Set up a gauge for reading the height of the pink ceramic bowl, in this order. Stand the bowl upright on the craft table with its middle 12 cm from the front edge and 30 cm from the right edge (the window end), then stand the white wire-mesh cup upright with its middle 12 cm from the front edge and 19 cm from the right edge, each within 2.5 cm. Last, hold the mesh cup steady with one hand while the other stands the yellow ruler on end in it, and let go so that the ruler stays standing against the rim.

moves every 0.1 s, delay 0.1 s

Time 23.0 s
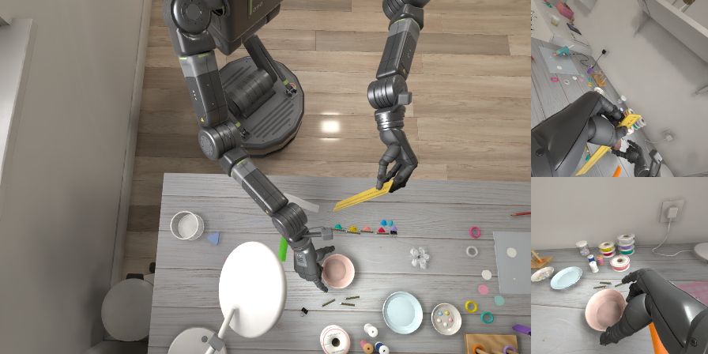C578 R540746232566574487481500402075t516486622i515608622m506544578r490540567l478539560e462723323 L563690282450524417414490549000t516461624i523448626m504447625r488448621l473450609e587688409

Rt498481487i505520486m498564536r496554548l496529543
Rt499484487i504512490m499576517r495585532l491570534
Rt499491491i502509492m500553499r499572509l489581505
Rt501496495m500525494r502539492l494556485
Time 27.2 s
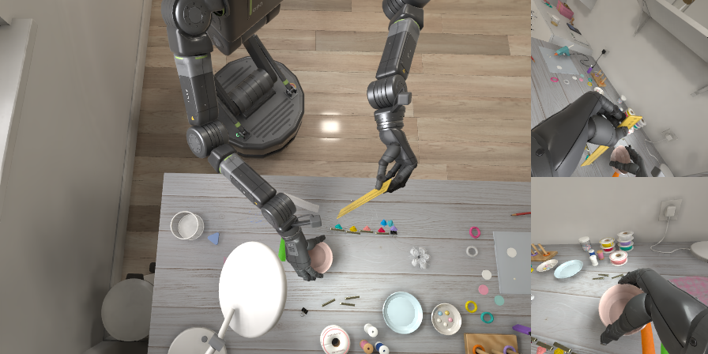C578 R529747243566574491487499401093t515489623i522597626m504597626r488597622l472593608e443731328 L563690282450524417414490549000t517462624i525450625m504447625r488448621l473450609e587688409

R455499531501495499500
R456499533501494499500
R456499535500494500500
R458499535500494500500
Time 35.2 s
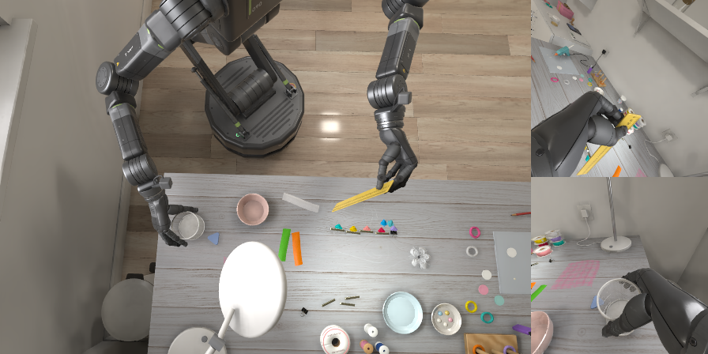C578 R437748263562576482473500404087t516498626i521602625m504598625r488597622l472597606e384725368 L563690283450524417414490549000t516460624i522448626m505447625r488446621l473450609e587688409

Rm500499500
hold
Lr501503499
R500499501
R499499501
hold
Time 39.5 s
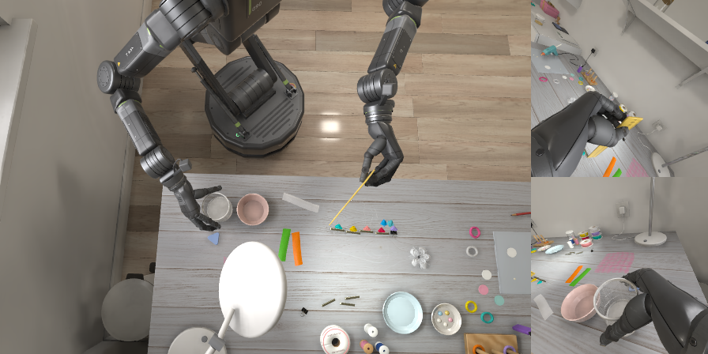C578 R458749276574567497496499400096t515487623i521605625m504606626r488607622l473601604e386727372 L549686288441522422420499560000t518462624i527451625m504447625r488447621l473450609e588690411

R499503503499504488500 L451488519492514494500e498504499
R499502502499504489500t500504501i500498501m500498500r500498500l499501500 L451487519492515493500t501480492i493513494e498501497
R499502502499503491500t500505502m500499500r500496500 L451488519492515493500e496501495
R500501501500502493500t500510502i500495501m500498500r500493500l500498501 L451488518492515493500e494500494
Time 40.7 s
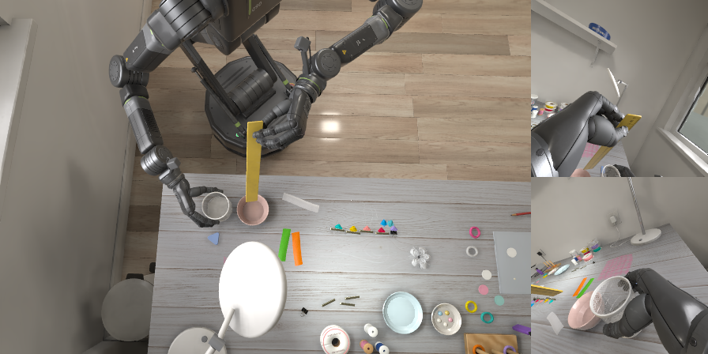C578 R457750277586550490489500401077t516501625i521593626m504593626r488590622l472593608e389732379 L485673311411525462475543587000t517462624i523449626m504447625r488447621l473450609e579686401

Rt500511501m500498500 L451490514492514494500e478485481
Rt500510500i500494500m500496500l500499501 L454491508493513494500e474485480
Rt500509500r500498500 L464498495494510495500e472490482
L476504483496506497500
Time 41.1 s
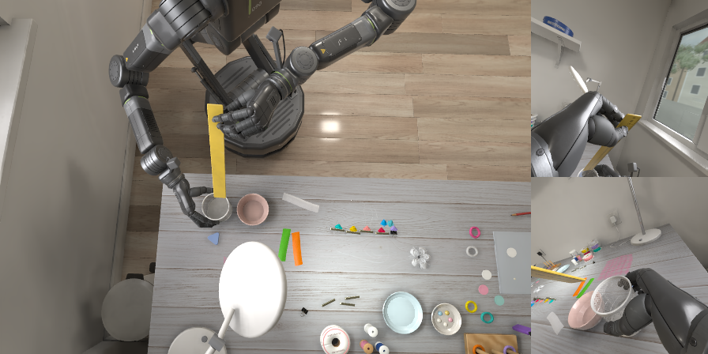C578 R457751277586550490489500401075t515503625i521592626m504594625r488591622l472592608e389732379 L465669315408530477496553585000t517462624i523449626m504447625r488447621l473450609e569680393

L489506479498503499500
Rm500498500 L497506483
L501503490
hold
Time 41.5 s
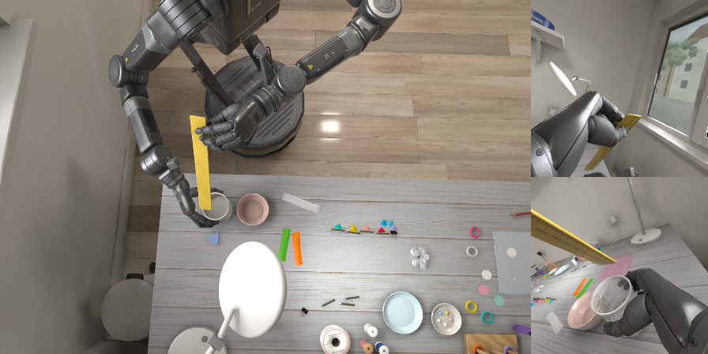C578 R457751277586550490489500401075t515503625i521592625m504594625r488591622l473589609e389732379 L460672308407531480501555583000t517462624i523449626m504447625r488447621l473450609e562680390

hold
hold
hold
hold
L502500500
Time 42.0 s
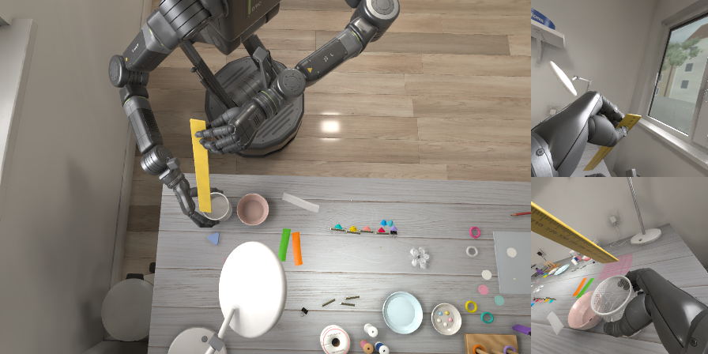C578 R457751277586550490489500401075t515503625i521592625m504594625r488591622l473589609e389732379 L460672307407531479500555583000t517462624i523449626m504447625r488447621l473450609e562681389

hold
hold
hold
L500499499503500499500
L500499496506499497500
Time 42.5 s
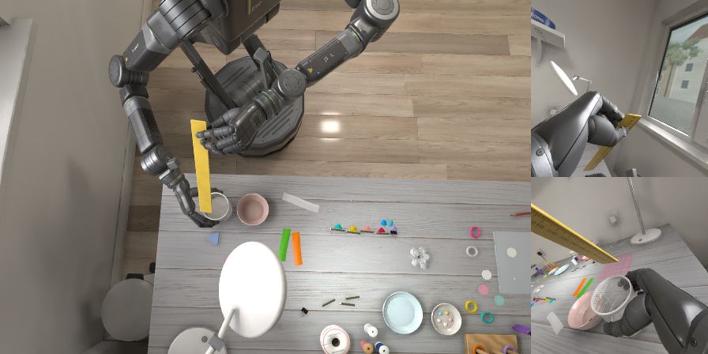C578 R457751277586550490489500401075t515503625i521592625m504594625r488591622l473589609e389732379 L460672307407531480500555583000t517462624i523449626m504447625r488447621l473450609e562679389

L499499494508498496500
L500504493509497496500
L501518496505498497500
L501532500500499498500
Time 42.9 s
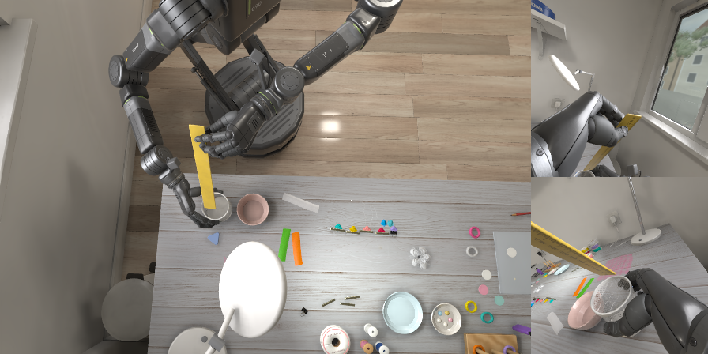C578 R457750277586550490489500401075t515503625i521592625m504594625r488591622l472590609e389732379 L460674304410538481500545589000t517462624i523449626m504447625r488447621l473450609e561670389

L501540503497500499500
L501540504496500500500
L501539505496500500500
L501536505495500500500
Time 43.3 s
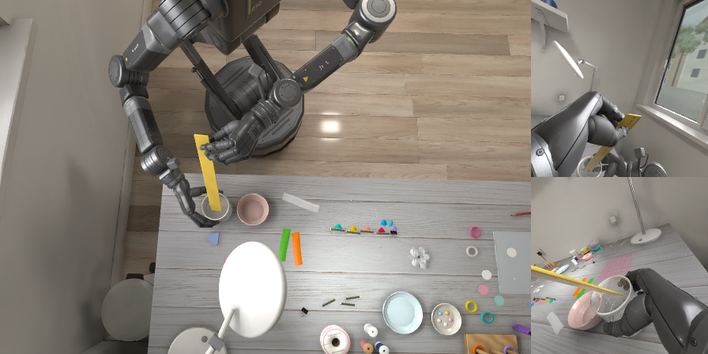C578 R457751277586550490489500401075t515503625i521592625m504594625r488591622l472590609e389732379 L460691305410539479501549587000t517462624i523449626m504447625r488447621l473450609e560689390

L501530504495500500500
L501525503496500500500
L501519502497500500500t501481493
L501514502
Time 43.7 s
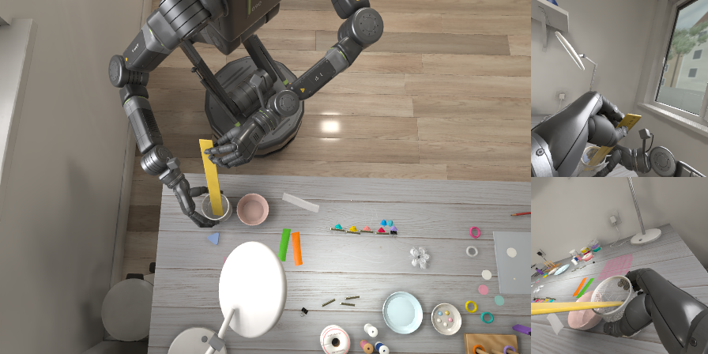C578 R457751277586550490489500401075t515503625i521592625m504594625r488591622l472590609e389732379 L460703306410538477501554584000t517462624i523449626m504447625r488447621l473450609e558703393

hold
L500501501
hold
hold
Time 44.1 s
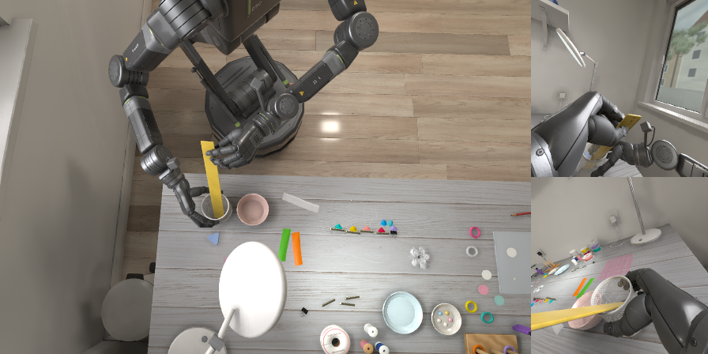C578 R457750277586550490489500401075t515503625i521592625m504594625r488591622l472590609e389732379 L460706306410537476501555584000t517461624i523449626m504447625r488447621l473450609e557705394

L501499501
L501500500
L501503499
L501503499t500490497i498508497m500501500r500501500
L501502500t500501500i500501500m500500501r500499500
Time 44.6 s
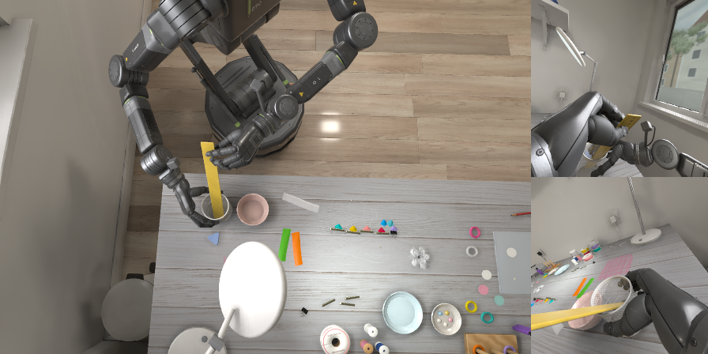C578 R457750277586550490489500401075t515503625i521592625m504594625r488591622l472590609e389732379 L460707306410537477501554584000t517462624i523449626m504447625r488447621l473450609e557706394

Li500499500m500499500l500499500
Lt500501500i500498500m500498500r500498500l500498500
Lt500501500i500497500m500497500r500497500l500497500
Lt500502500i501494501m500496500r500496500l500496500
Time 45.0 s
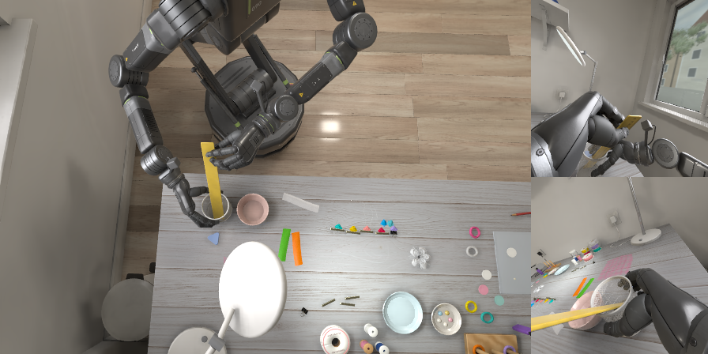C578 R457750277586550490489500401075t515503625i521592625m504594625r488591622l472590609e389732379 L460707306410537477501554584002t517465625i523449626m504445625r488445621l473449609e557706394

Lt499508499i501486500m500491500r500491500l499488500
Lt499510499i501482498m500491500r500491500l500484500
Lt499506499i499487498r500492500l500488500
Lt499502500i498495499l500494500
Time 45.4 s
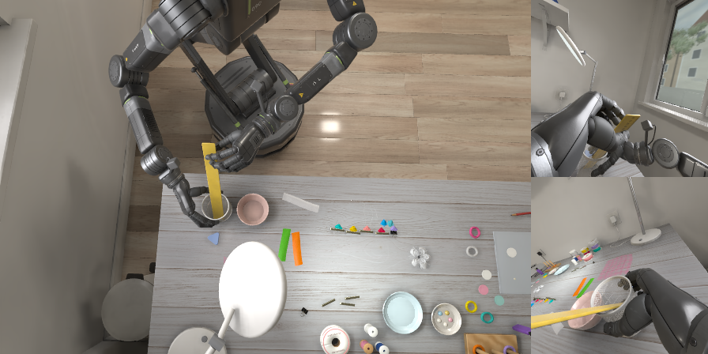C578 R457751277586550490489500401075t515503625i521592625m504594625r488591622l472590609e389732379 L460707306410537477501554584023t516473624i523434625m504436625r488436621l473434609e557706394

Ll500498500
Lt500499501
L504497501t500505500i499495500m500493500r500494501l500493500
L510495503t500511500i500489500m500488500r500488501l500488500
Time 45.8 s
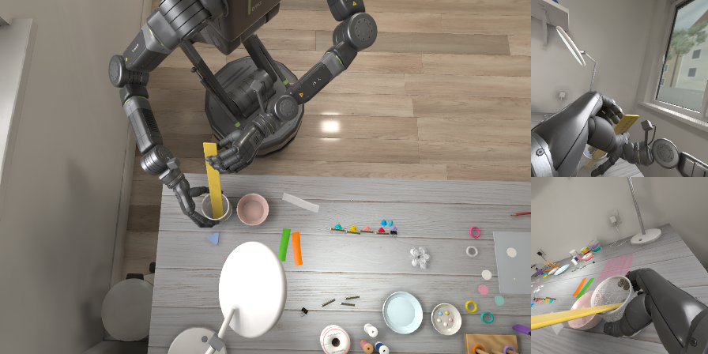C578 R457751277586550490489500401075t515503625i521592625m504594625r488591622l472590609e389732379 L460707306410537477501554584024t515473625i521433625m504434625r488433621l472431610e557706394

L517493505i500490500
L523490506
Rt500505500i499497500m500499500r500499500l500501500 L529488507
Rt501500500i500499500m500499500r500499500l500501500 L534486509
